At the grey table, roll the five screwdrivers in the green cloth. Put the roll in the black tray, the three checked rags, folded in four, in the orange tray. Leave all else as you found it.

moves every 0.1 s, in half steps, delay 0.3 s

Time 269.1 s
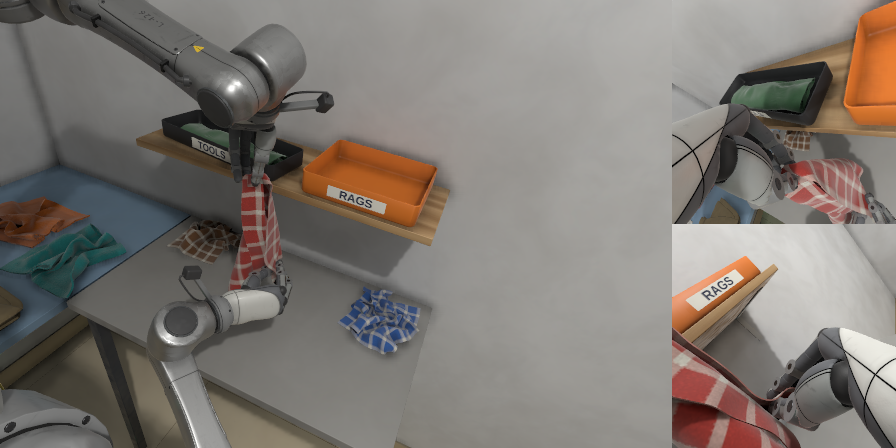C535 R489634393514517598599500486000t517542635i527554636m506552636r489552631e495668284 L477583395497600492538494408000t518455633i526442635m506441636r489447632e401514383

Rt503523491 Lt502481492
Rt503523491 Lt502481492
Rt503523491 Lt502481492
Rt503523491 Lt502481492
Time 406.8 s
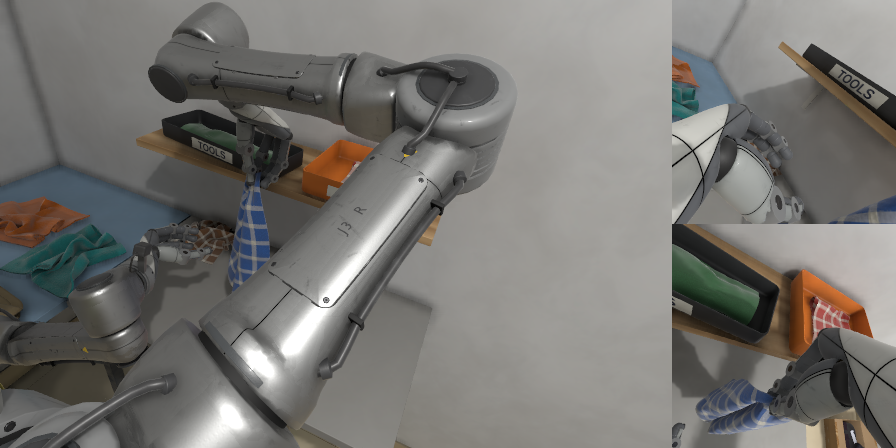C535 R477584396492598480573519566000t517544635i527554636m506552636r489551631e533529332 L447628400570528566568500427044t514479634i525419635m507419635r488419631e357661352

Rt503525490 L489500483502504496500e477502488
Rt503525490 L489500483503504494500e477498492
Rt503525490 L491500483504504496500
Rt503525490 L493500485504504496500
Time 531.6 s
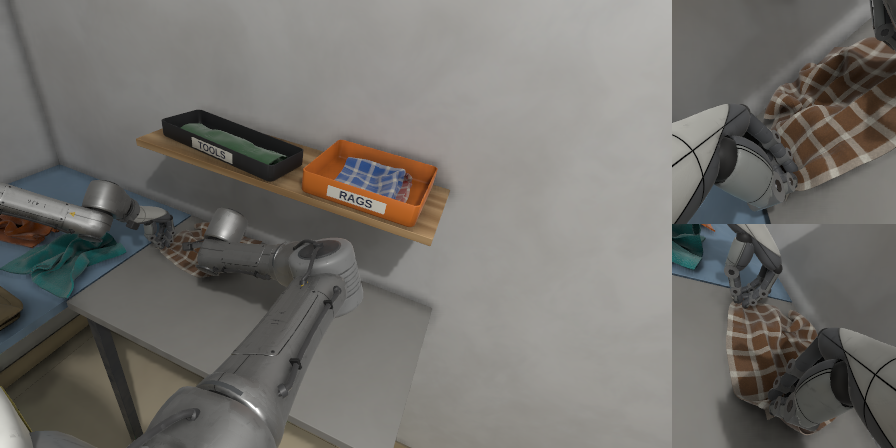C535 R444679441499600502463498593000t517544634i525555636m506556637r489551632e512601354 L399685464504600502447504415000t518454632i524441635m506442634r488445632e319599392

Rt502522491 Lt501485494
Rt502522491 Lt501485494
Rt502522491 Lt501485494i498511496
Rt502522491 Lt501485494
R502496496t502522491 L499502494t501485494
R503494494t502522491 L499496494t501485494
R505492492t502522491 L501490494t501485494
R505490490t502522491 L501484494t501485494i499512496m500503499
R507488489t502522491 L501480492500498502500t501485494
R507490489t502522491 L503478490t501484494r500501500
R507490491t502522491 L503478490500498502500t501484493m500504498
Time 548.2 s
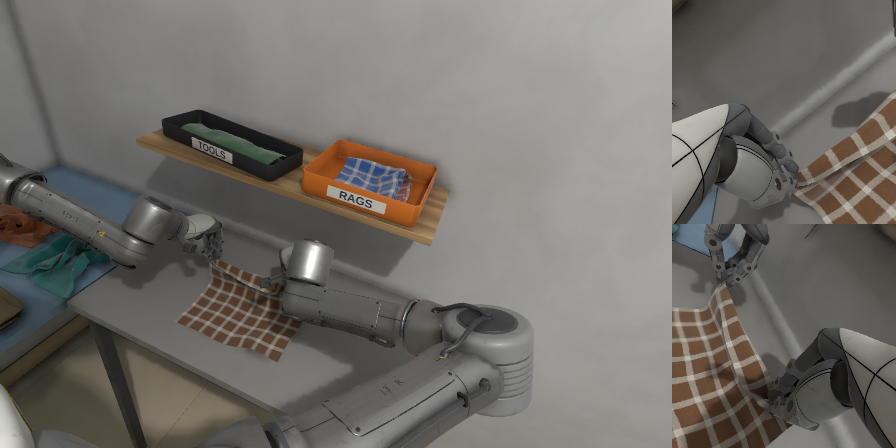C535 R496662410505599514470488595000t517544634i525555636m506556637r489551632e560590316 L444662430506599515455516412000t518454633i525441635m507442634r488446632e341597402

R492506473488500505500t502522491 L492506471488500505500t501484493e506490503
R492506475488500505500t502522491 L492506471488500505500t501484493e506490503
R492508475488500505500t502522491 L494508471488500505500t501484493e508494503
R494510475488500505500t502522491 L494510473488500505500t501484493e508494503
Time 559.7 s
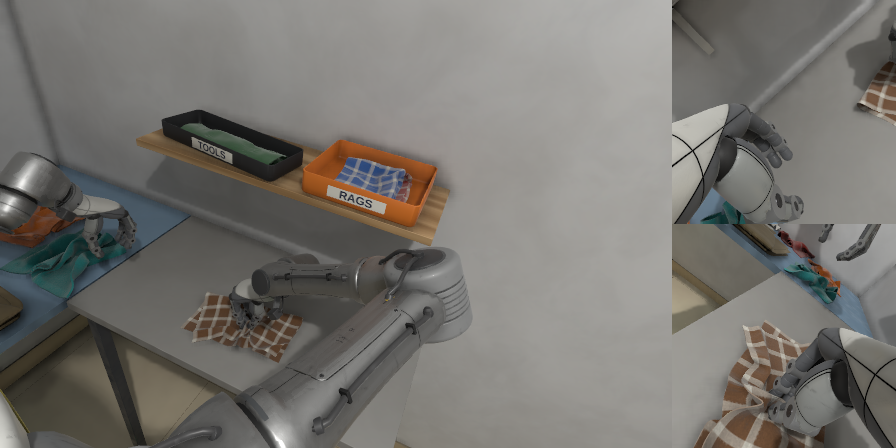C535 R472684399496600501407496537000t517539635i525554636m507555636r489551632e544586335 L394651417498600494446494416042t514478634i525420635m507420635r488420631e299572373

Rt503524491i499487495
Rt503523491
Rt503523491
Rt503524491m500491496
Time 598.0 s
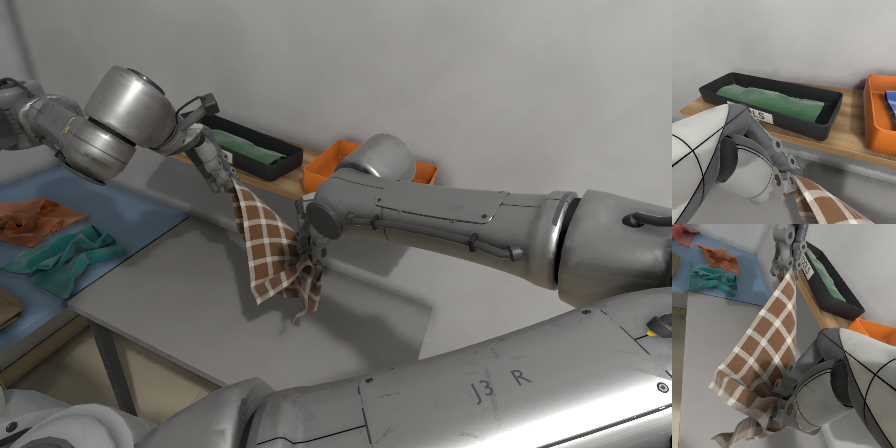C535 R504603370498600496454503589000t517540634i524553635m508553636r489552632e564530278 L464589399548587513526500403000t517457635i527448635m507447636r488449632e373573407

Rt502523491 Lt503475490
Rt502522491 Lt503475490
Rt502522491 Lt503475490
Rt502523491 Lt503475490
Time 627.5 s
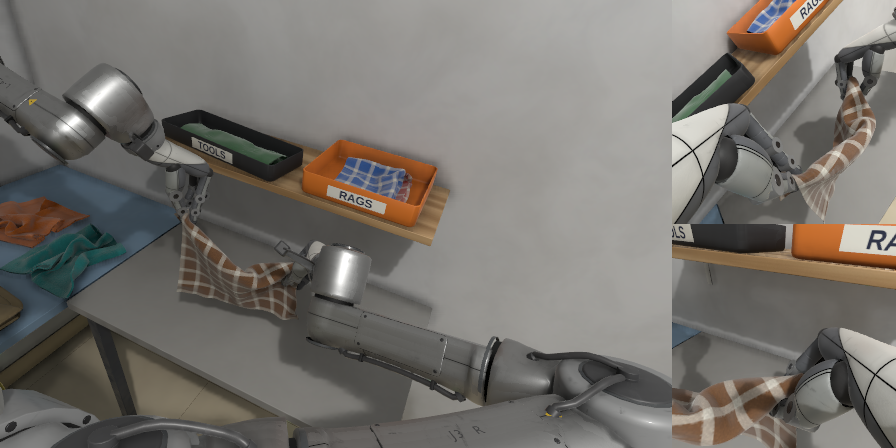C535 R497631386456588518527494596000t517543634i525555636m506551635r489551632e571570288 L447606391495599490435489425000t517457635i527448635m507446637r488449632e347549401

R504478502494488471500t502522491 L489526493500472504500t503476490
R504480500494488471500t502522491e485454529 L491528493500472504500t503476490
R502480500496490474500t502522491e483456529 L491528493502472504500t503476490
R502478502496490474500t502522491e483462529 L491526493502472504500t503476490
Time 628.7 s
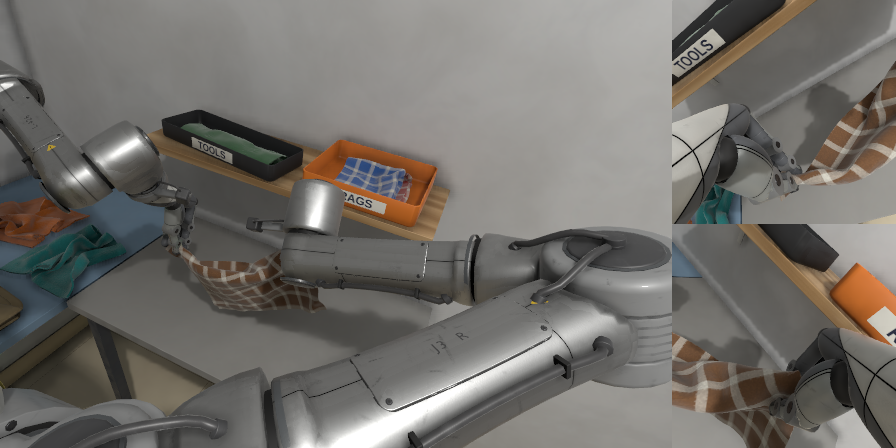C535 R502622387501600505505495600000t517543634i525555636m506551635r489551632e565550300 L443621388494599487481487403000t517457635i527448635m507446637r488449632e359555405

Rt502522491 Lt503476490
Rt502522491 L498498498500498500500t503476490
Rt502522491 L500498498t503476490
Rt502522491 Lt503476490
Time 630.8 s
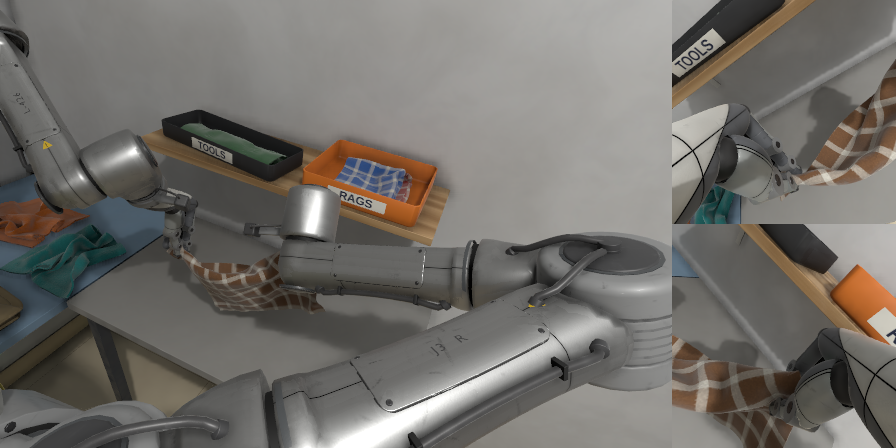C535 R502623388504599510505490599000t517543634i525555636m506551635r489551632e565553301 L443623389497600492480492402000t517457635i527448635m507446637r488449632e371519392

R495516506521500492500t502522491 L491514511516500495500t503476490e572480462
R493518509517500493500t502522491 L493512511510500497500t503476490e535504493
R493510509510500495500t502522491 Lt503475490e510506505
Rt502522491 Lt503475490
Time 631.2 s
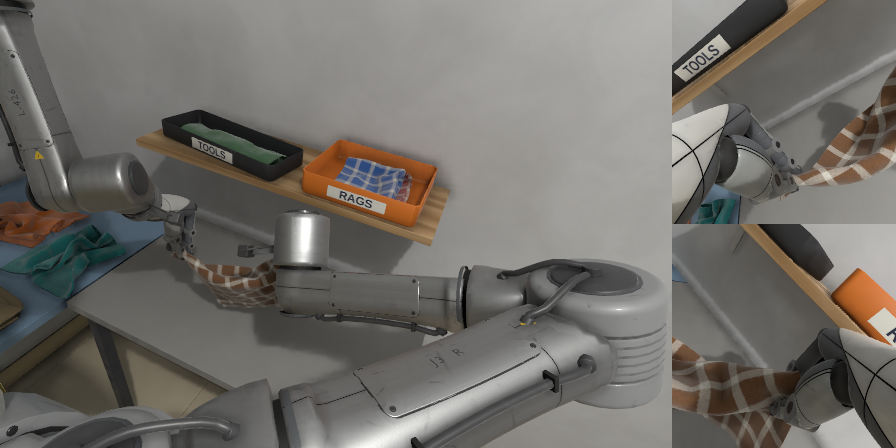C535 R503627389509597524504476597000t517543634i525555636m506551635r489551632e566561302 L444626391502600504479505402000t517457635i527448635m507446637r488449632e393501374

Rt502522491 Lt503475490
Rt502522491 Lt503475490
Rt502522491 Lt503475490
Rt502522491 Lt503475490
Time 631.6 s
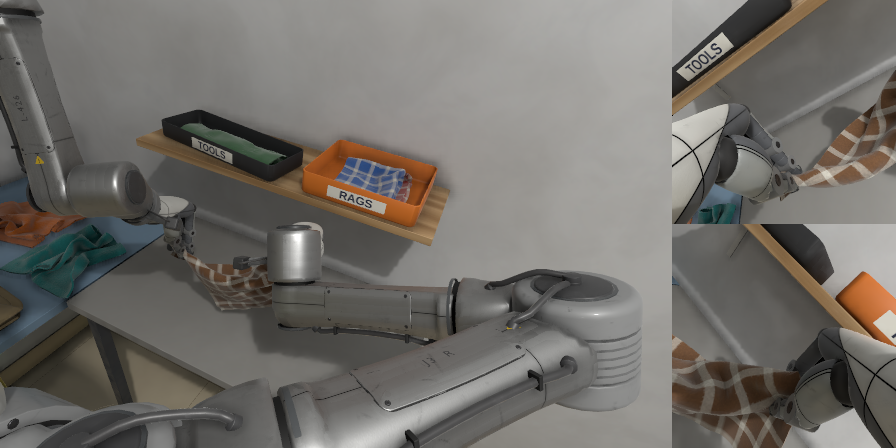C535 R502628391512595528503471596000t517543634i525555636m506551635r489551632e566564303 L443626392502600506479506402000t517457635i527448635m507446637r488449632e394501374

R498500500t502522491 Lt503475490
R498500500t502522491 L498500500t503475490
Rt502522491 Lt503475490
Rt502522491 Lt503475490
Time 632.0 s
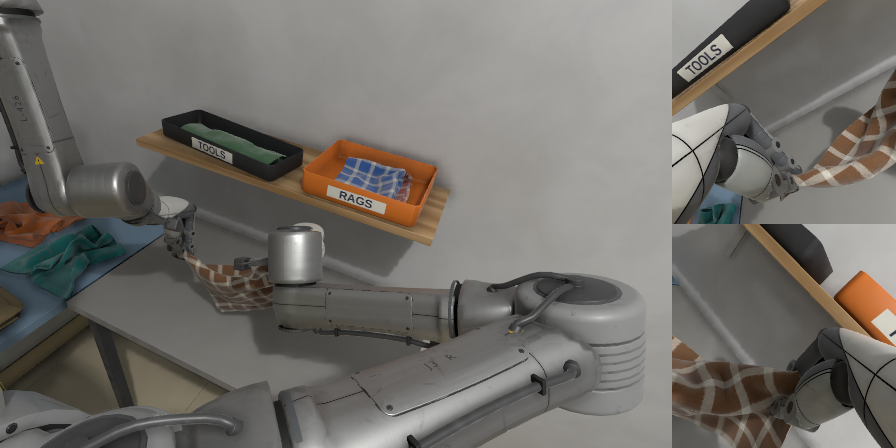C535 R502628391512595528503471596000t517543634i525555636m506551635r489551632e566564303 L443626392502600506479506402000t517457635i527448635m507446637r488449632e394501374

Rt502522491 Lt503475490
R498498500t502522491 Lt503475490
Rt502522491 Lt503475490
Rt502522491 Lt503475490
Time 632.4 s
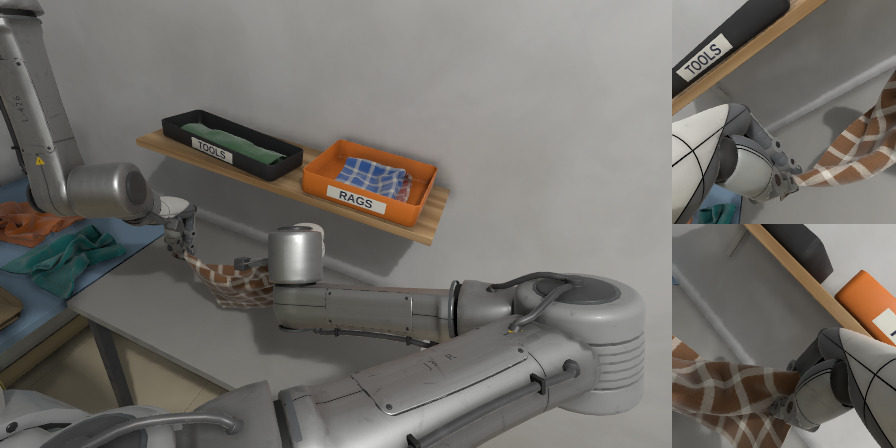C535 R502628391512595528503471596000t517543634i525555636m506551635r489551632e566564303 L443627392502600506479506402000t517457635i527448635m507446637r488449632e394501374

Rt502522491 Lt503475490
Rt502522491 Lt503475490
Rt502522491 Lt503475490
Rt502522491 Lt503475490
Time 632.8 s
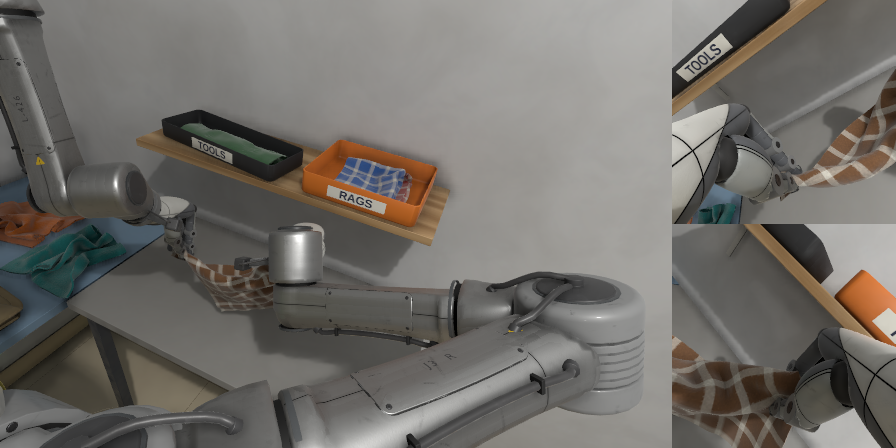C535 R502628391512595528503471596000t517543634i525555636m506551635r489551632e566564303 L443627392502600506479506402000t517457635i527448635m507446637r488449632e394501374

Rt502522491 Lt503475490
Rt502522491 Lt503475490
Rt502522491 Lt503475490
Rt502522491 Lt503475490
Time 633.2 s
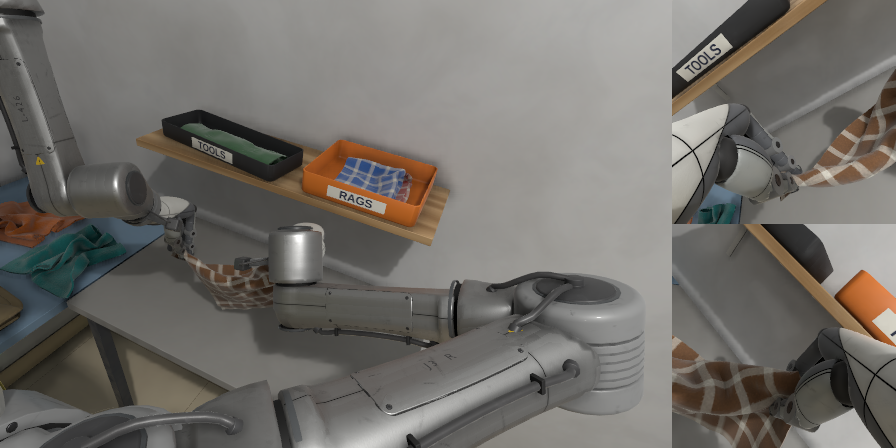C535 R502628391512595528503471596000t517543634i525555636m506551635r489551632e566564303 L443627392502600506479506402000t517457635i527448635m507446637r488449632e394501374

Rt502522491 Lt503475490
Rt502522491 Lt503475490
Rt502522491 Lt503475490
Rt502522491 Lt503475490
Rt502522491 Lt503475490
Rt502522491 Lt503475490
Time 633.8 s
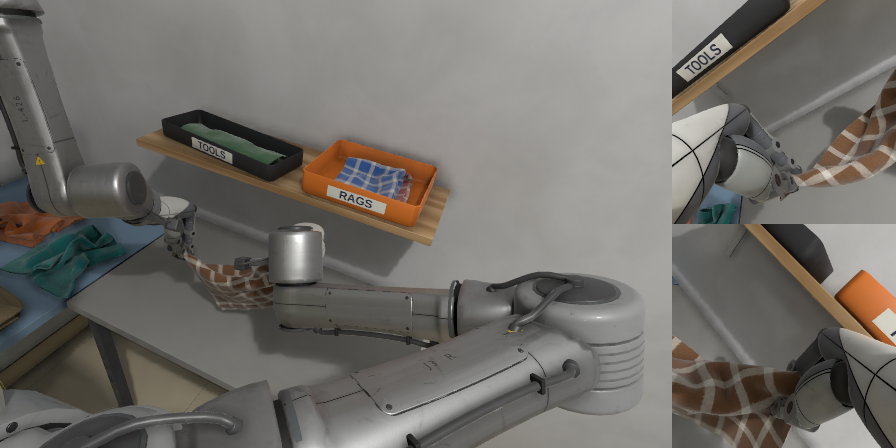C535 R502628391512595528503471596000t517543634i525555636m506551635r489551632e566564303 L443627392502600506479506402000t517457635i527448635m507446637r488449632e394501374

Rt502522491 Lt503475490
R500496496t502522491 L499496494498500500500t503475490
R503492494498498500500t502522491 L503494490494498501500t503475490e492500501
R507488491494498501500t502522491 L505490484492498503500t503475490e492496497
R507486489492496501500t502522491 L508488483490496503500t503475490e497492492
R507486487494496501500t502522491 L508486481490496503500t503475490e501488488
R509488487494496501500t502522491 L510486479490496505500t503476490e501490490
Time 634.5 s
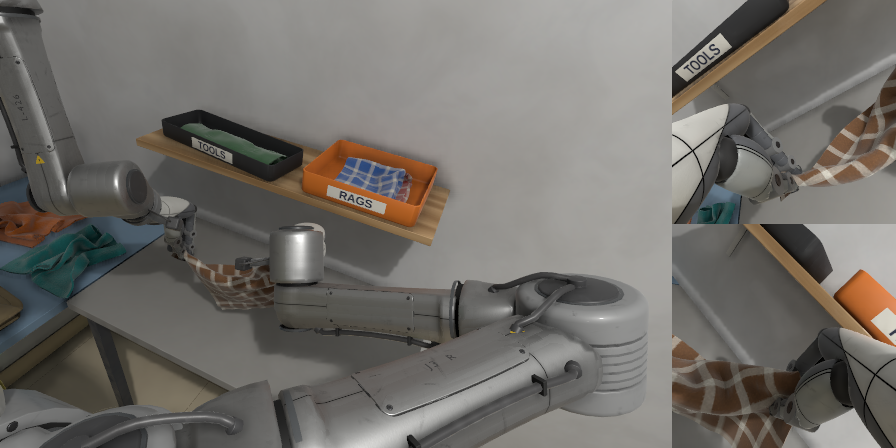C535 R503628390511596527503472596000t517543634i525555636m506551635r489551632e567562301 L444626391501600503480503402000t517457635i527448635m507446637r488449632e393501374

R511490487492496501500t502522491 L510490477490494505500t503476490e502496496
R511492487492496501500t502522491 L512492473488494505500t503476490e504502502
R511494487494494501500t502522491 L515496469488492505500t503476490e508506505
R511496485494492501500t502522491 L515498465490492505500t503476490e511512507
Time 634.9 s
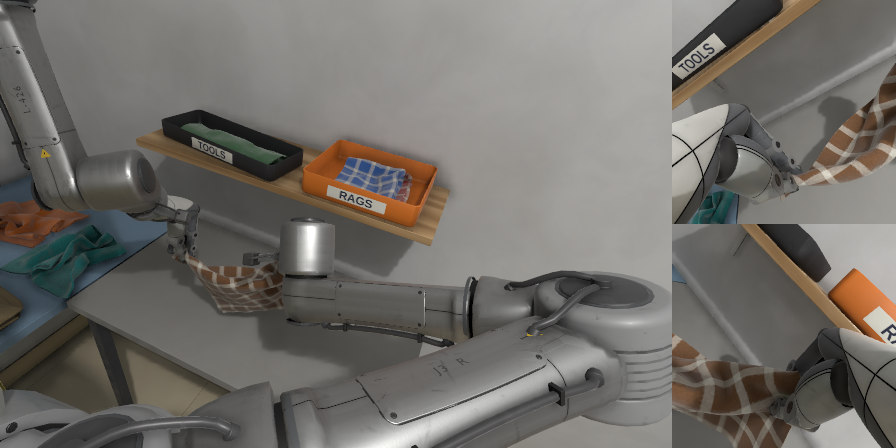C535 R505625388509597522501477597000t517543634i525555636m506551635r489551632e568558297 L446624387498600496482496402000t517457635i527448635m507446637r488449632e393498372

R514498483494492501500t502522491 L515500461490492505500t503476490e515512507
R514498483494494501500t502522491 L515500461490492505500t503476490e522506498
R514498483494494501500t502522491 L515500463489492507500t503476490
R511500485494494499500t502522491 L513500467489492507500t503476490
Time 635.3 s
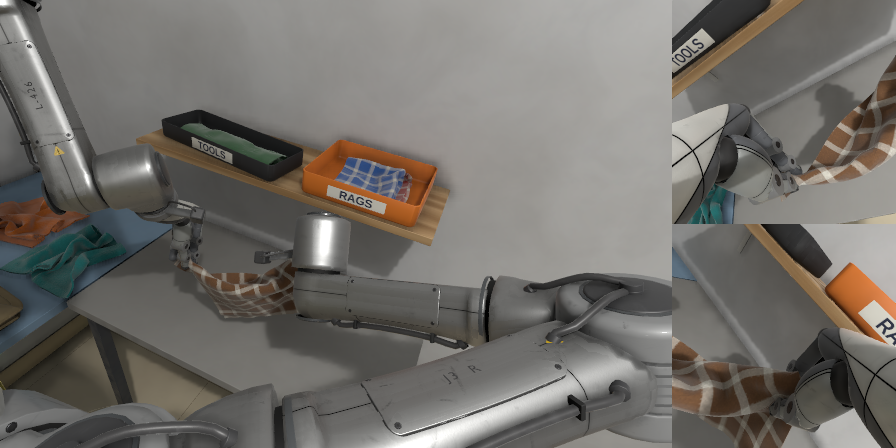C535 R508625385507598518496482598000t517543634i525555636m506551635r489551632e569555292 L449623380495599488488487402000t517457635i527448635m507446637r488449632e395500372

R509502491498494500500t502522491 L510500475t503476490
R504508498500496498500t502522491 L505504488496500502500t503476490
R499512508504498496500t502522491 L500506504500504498500t503476490
R493516515506500497500t502522491 L495510516502506496500t503476490
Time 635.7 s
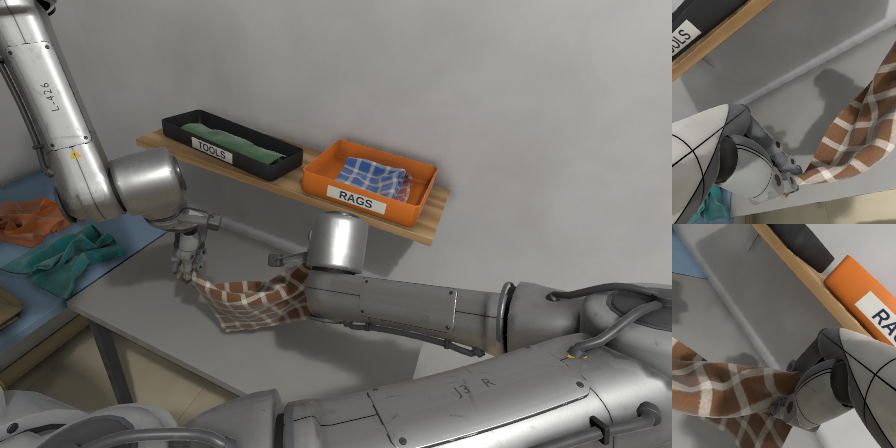C535 R511625381506599515491486599000t517543634i525555636m506551635r489551632e570553287 L453623372491598480494479402000t517457635i527448635m507446637r488449632e400499369

R490516519508500497500t502522491 L492510519502506496500t503476490
R492518517510500497500t502522491 L492510519504506496500t503476490
R492518519510500495500t502522491 L492512519504506496500t503476490
R492520521510500497500t502522491 L492514521506506497500t503476490e481532538
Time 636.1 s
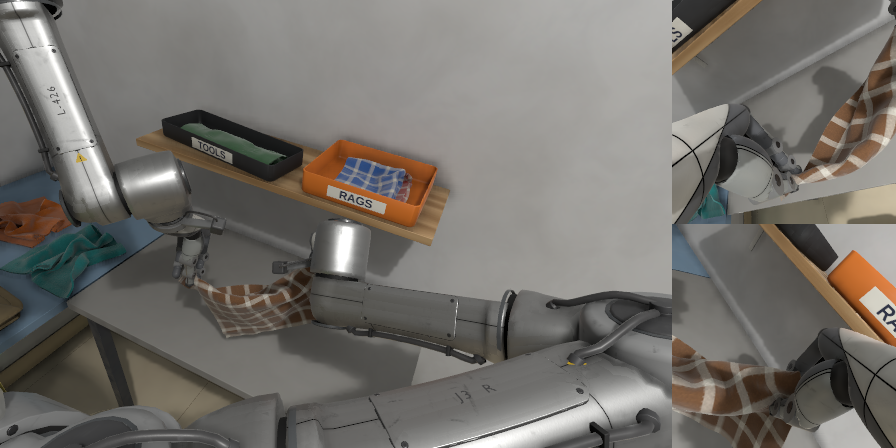C535 R511628384507598518490483598000t517543634i525555636m506551635r489551632e570557290 L453625374492598480491480403000t517457635i527448635m507446637r488449632e399501372

R491524529508500497500t502522491 L489516529508502495500t503476490e473544552
R489528533508500497500t502522491 L489518533508500495500t503476490e469552558
R489528535510500495500t502522491 L489520533508500495500t503476490e469556556
R489528531510500495500t502522491 L489520533510500495500t503476490e467560551
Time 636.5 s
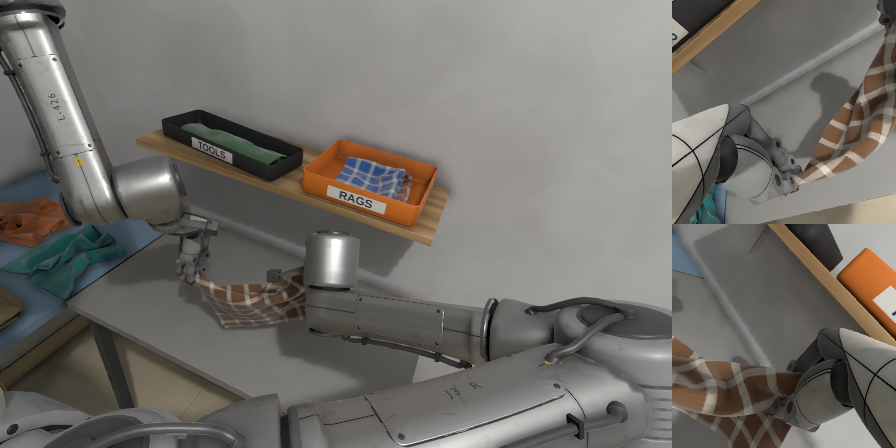C535 R511632389510597524490477597000t517543634i525555636m506551635r489551632e569564294 L452628378493599484487483402000t517457635i527448635m507446637r488449632e395507379

R489528531510500497500t502522491 L489522531510500495500t503476490e468564549
R491532533508500497500t502522491 L489526533510500495500t503476490e468568549
R491532535508500497500t502522491 L489530535510500495500t503476490e468574547
R489534537508500497500t502522491 L489536537512500495500t503476490e470578546
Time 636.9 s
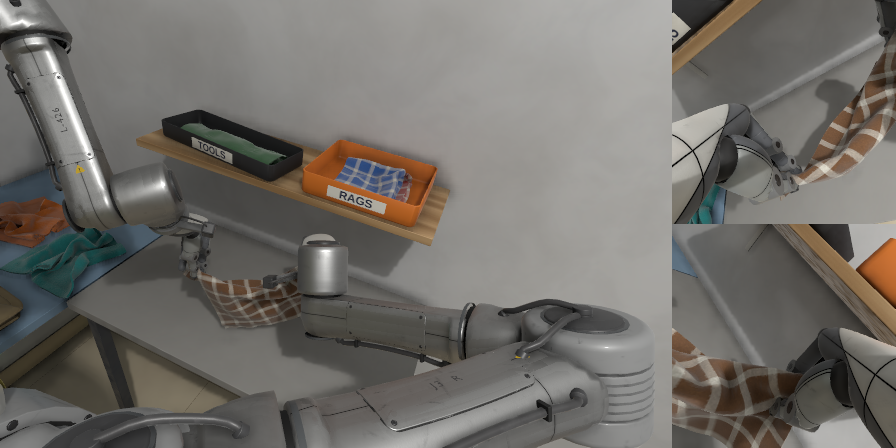C535 R509639396513595530489471595000t517543634i525555636m506551635r489551632e568572300 L451632386497600491486490401000t517457635i527448635m507446637r488449632e389518389

R489536537508500497500t502522491 L489538535512500495500t503476490e470582542
R491536537508500497500t502522491 L489536535512500495500t503475490e467582537
R491536537508500497500t502522491 L489536537512500495500t503475490e467578531
R491534537t502522491 L489538537510500495500t503475490e472570524
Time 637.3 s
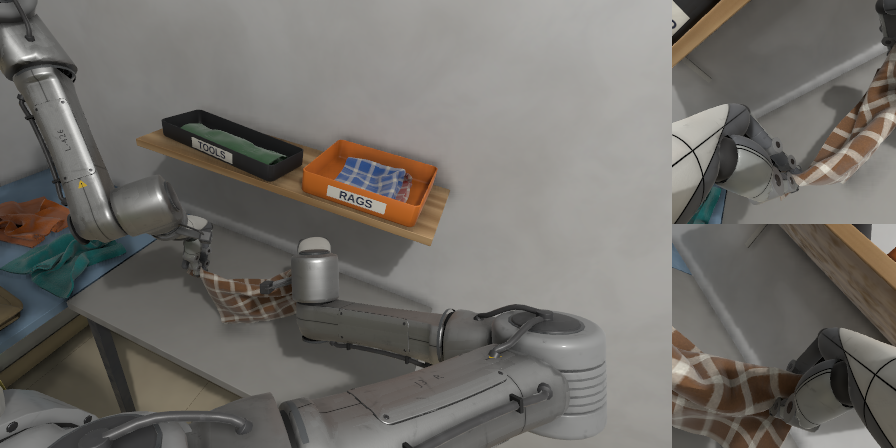C535 R507647405515592536488466593000t517543634i525555636m506551635r489551632e565581306 L449640395500600499486499401000t517457635i527448635m507446637r488449632e383533398

R489534539t502522491 L489540539510500495500t503475490e466576523
R488534541t502522491 L489540539510500495500t503475490e466572519
R490534543t502522491 L488542541510500495500t503475490e475560514
R491534539t502522491 L491540539510500495500t503475490e479558510
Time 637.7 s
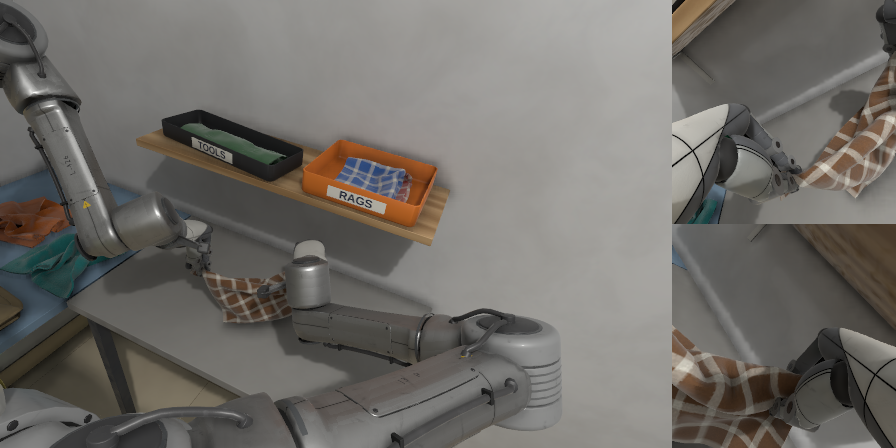C535 R506654413516591539488463592000t517543634i525555636m506551635r489551632e561589312 L448647402502600506486506401000t517457635i527448635m507446637r488449632e376548404

R493526532t502522491 L493530530t503475490e475556508
R494518522t502522491 L494520520504500496500t503475490e480546504
Rt502522491 L495510510504500496500t503475490
R498500500t502522491 Lt503475490
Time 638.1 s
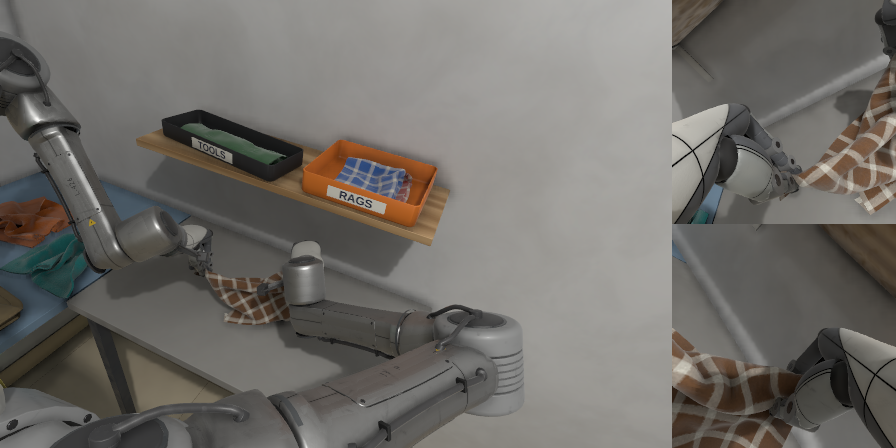C535 R504661421516591539488463592000t517543634i525555636m506551635r489551632e556595318 L446655411505599513486513402000t517457635i527448635m507447637r488449632e371560406

Rt502522491 Lt503475490
Rt502522491 Lt503475490
Rt502522491 Lt503475490
Rt502522491 Lt503475490
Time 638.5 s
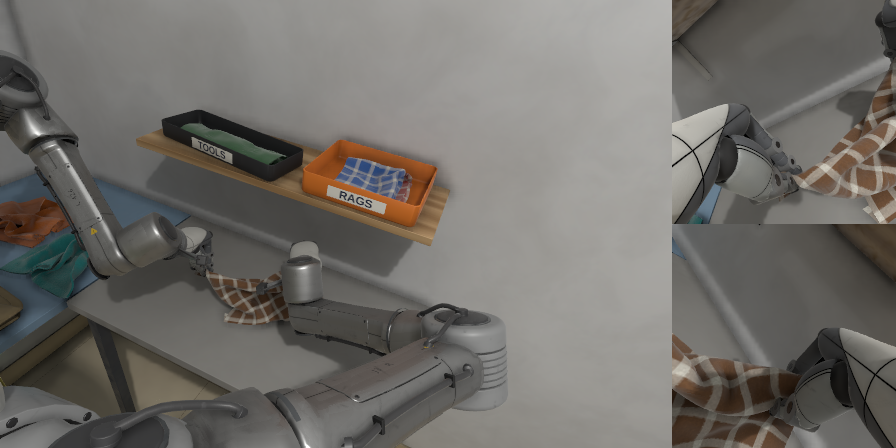C535 R504663424516591539488463592000t517543634i525555636m506551635r489551632e555596319 L445658413507599515486515402000t517457635i527448635m507447637r488449632e369563407

Rt502522491 Lt503475490
Rt502522491 Lt503475490
Rt502522491 Lt503475490
Rt502522491 Lt503475490
Rt502522491 Lt503475490
Rt502522491 Lt503475490
R497500506t502522491 L497502506t503475490
R495506514t502522491 L495508514t503475490
R492512525t502522491 L492516525502500500500t503475490
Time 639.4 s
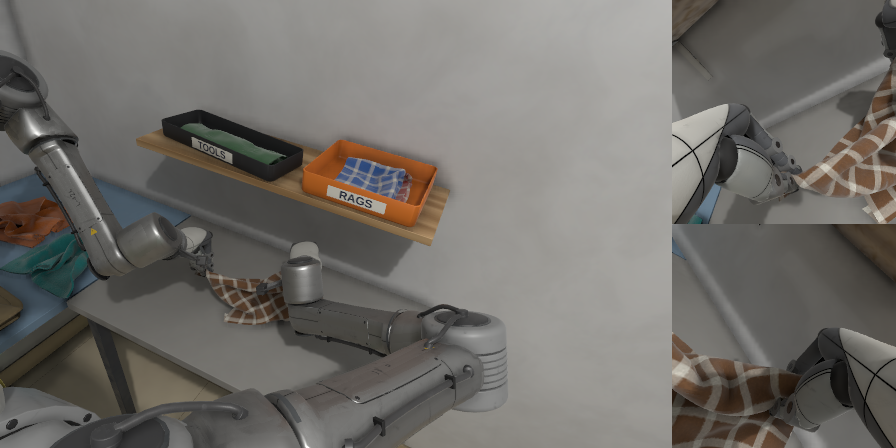C535 R504663424516591539488463592000t517543634i525555636m506551635r489551632e555596319 L445658413507599515486515402000t517457635i527448635m507447637r488449632e369563406

R489518533t502522491e476514526 L489522533t503475490
R487518537t502522491e471512532 L487524539502500498500t503475490
R489518537t502522491 L487524539t503475490
R487518537t502522491 L489524539504500498500t503475490
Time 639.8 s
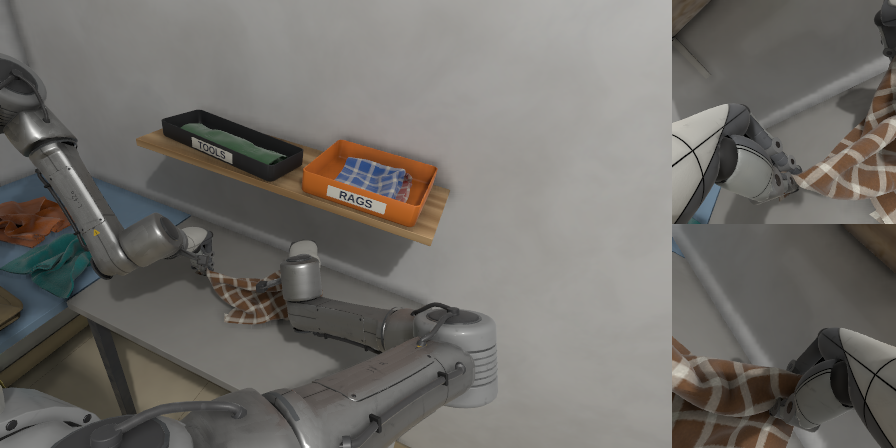C535 R503666429516591539488463592000t517543634i525555636m506551635r489551632e551598322 L444661418507599515486516402000t517457635i527448635m507447637r488449632e368565407

R489520535t502522491 L489524539t503475490e498516500
R489518535t502522491 L489524537t503475490
R489516533t502522491 L489520535502500498500t503475490
R485512529t502522491 L487518533t503475490
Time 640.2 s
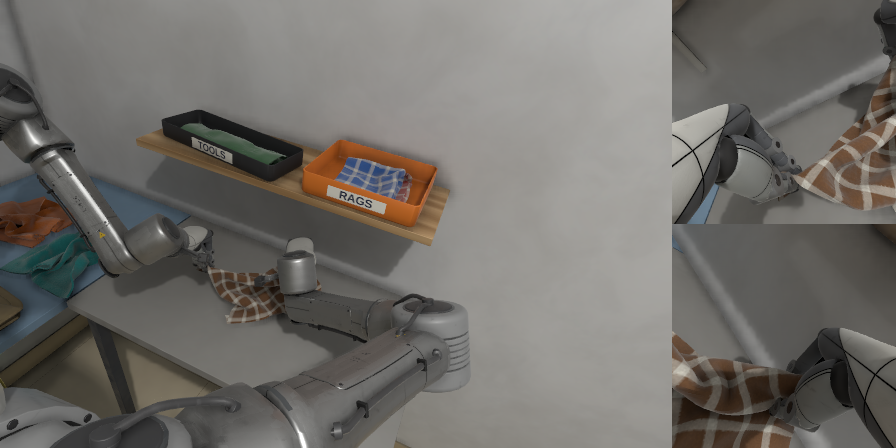C535 R500670437516591539488463592000t517543634i525555636m506551635r489551632e545601328 L442666427507598517486518403000t517457635i527448635m507447637r488449632e365569407

R486510525t502522491 L485514533t503475490
R486510525t502522491 L485512533t503475490
R488510525t502522491 L487512533502500498500t503475490
R488510525t502522491 L487512533t503475490e496510500
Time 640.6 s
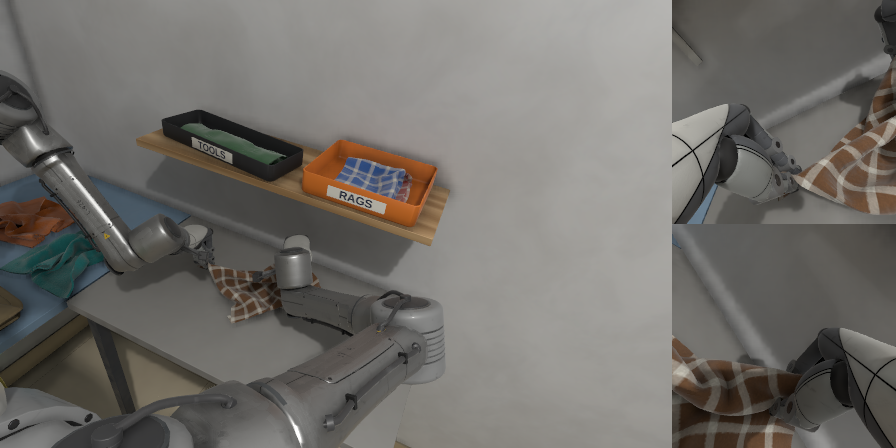C535 R498673444516591539488463592000t517543634i525555636m506551635r489551632e539605332 L440671434508598517487518403000t517457635i527448635m507447637r488449632e362571407

R488510525t502522491 L485514533t503475490
R486510525t502522491 L487512533502500500500t503475490
R488508523t502522491e464510519 L487512533t503475490
R488506519t502522491e468508517 L490510527t503475490
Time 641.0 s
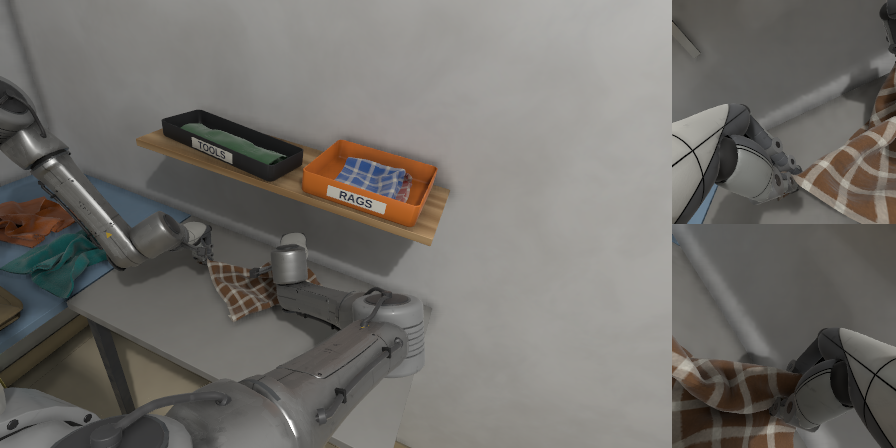C535 R495676449516591539488463592000t517543634i525555636m506551635r489551632e534608336 L437674442508598518487519403000t517457635i527448635m507447637r488449632e360573406

R493504513t502522491e475508514 L490508519t503475490
R495504506t502522491 L495504510t503475490
Rt502522491 Lt503475490
Rt502522491 Lt503475490
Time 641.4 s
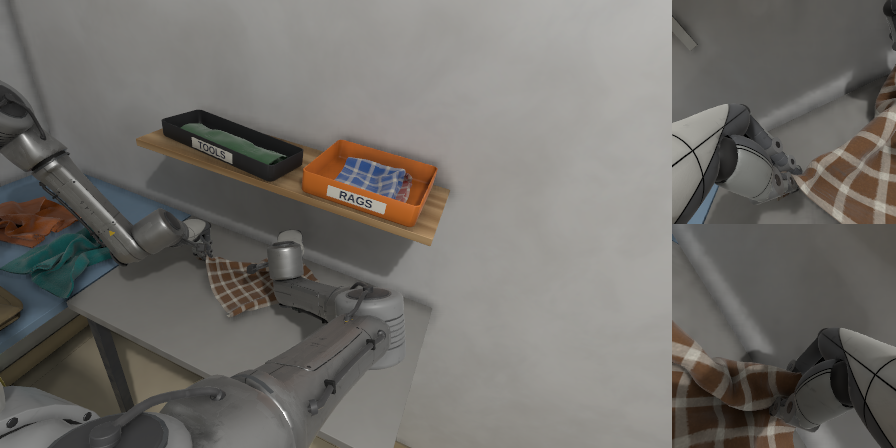C535 R493678454516591539488463592000t517543634i525555636m506551635r489551632e528609339 L435677448508598519487520403000t517457635i527448635m507447637r488449632e359575406

Rt502522491 Lt503475490
Rt502522491 Lt503475490
Rt502522491 Lt503475490
Rt502522491 Lt503475490
R502496496t502522491 L502496496t503475490
Rt502522491 Lt503475490
Rt502522491 Lt503475490
Rt502522491 Lt503475490
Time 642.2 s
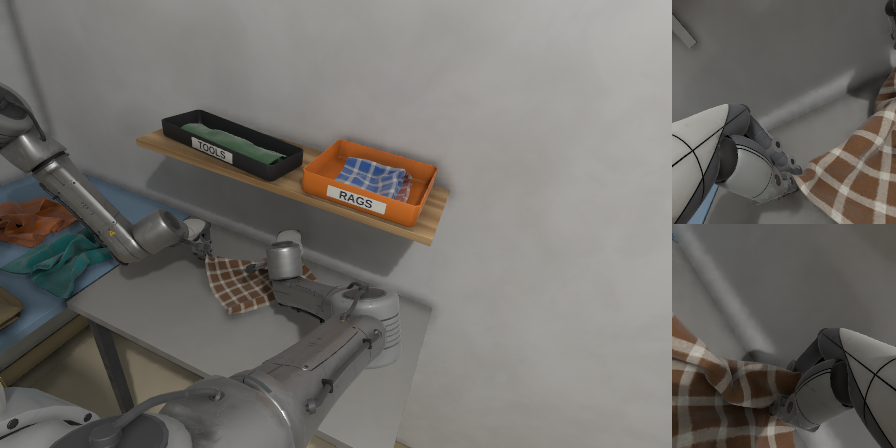C535 R493678454516591539488463592000t517543634i525555636m506551635r489551632e528609339 L434677449508598519487520403000t517457635i527448635m507447637r488449632e359575406

Rt502522491 Lt503475490
Rt502520492i497487495m500495497r500502500 Lt503475490
R500496496t500505497i500501499m501507500r500512501 Lt503475490
Rt497485500i501519501m501526502r500523501 Lt503475490
Rt496476500i501526501m500529501r500525500 Lt503475490
Rt496476500i500526498m499520499r500516499 Lt503475490
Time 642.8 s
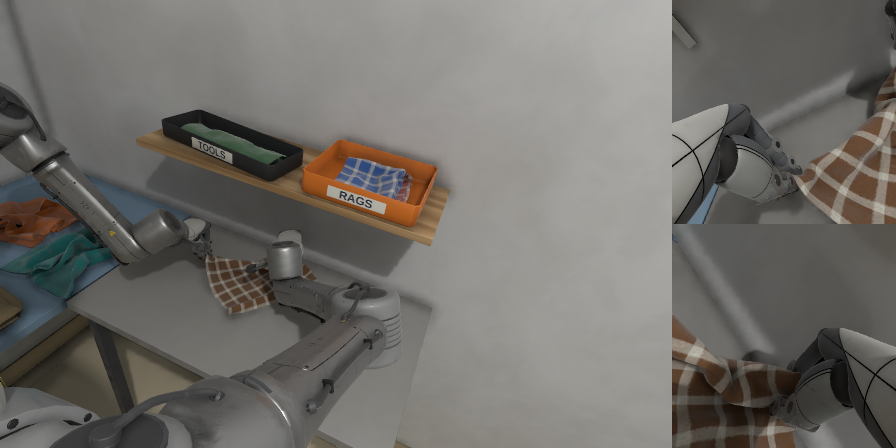C535 R493678454516591539488463592000t517543634i524555636m506552635r489552632e528609339 L435677448508598519487520403000t517457635i527448635m507447637r488449632e359575406

Rm499511499r500511499 Lt503475490
Rt499496500i500506499r500507499 Lt503475490
Lt503475490
Rr500502500 Lt503475490
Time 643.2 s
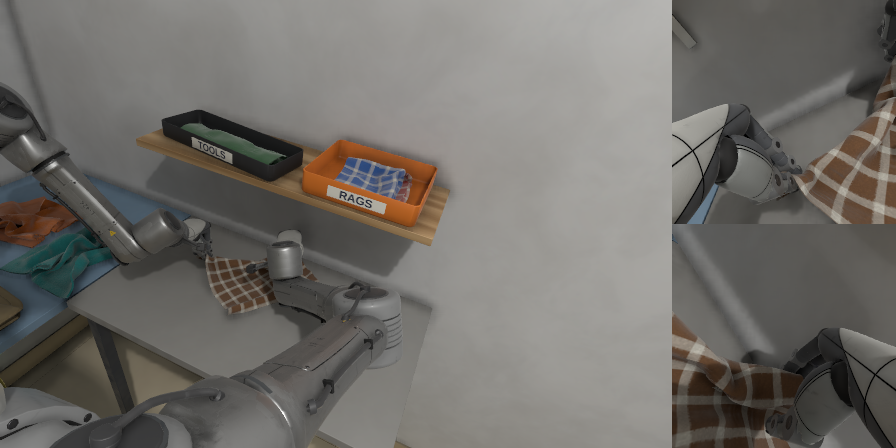C535 R493678454516591539488463592044t514520634i525580636m506580635r489578632e528609339 L435677448508598519487520403000t517457635i527448635m507447637r488449632e359575406

Lt503475490
Lt503475490
Lt503475490
R500496496 Lt503475490
R500494496 Lt503475490
R500494496 Lt503475490
R500494496 Lt503475490
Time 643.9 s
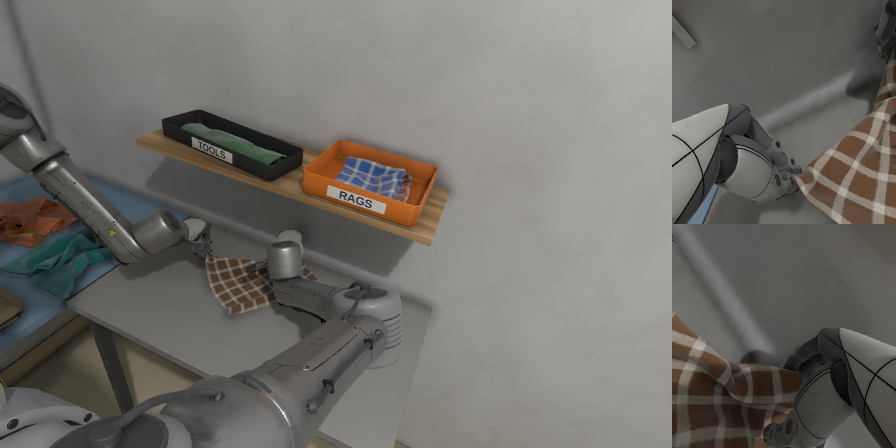C535 R493678454516591539488463592050t513518634i525584635m506584636r489584631e528609339 L435677448508598519487520403000t517457635i527448635m507447637r488449632e359575406

Lt503475490
R502494496 Lt503475490
R503494494 Lt503475490
R503490494 Lt503475490
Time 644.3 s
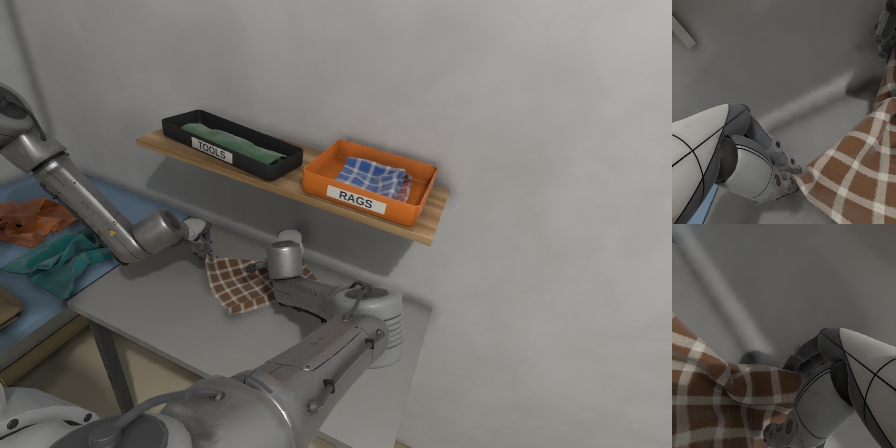C535 R493677454516591539488463592050t513518634i525584635m506584636r489584631e529608339 L435677448508598519487520403000t517457635i527448635m507447637r488449632e359575406

R501486492 Lt503475490
R501480490500502502500 Lt503475490
R501478488 Lt503475490
R503476488500502502500 Lt503475490
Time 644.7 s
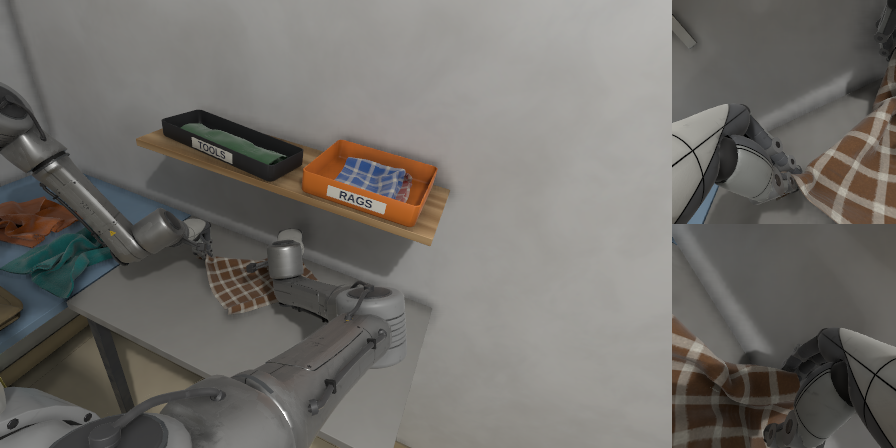C535 R493676453516591539488463592050t513518634i525584635m506584636r489584631e530607339 L435677448508598519487520403000t517457635i527448635m507447637r488449632e359575406

R503478488500502502500 Lt503475490
R501482490498502502500 Lt503475490
R503488494 Lt503475490
R500492496500502500500 Lt503475490
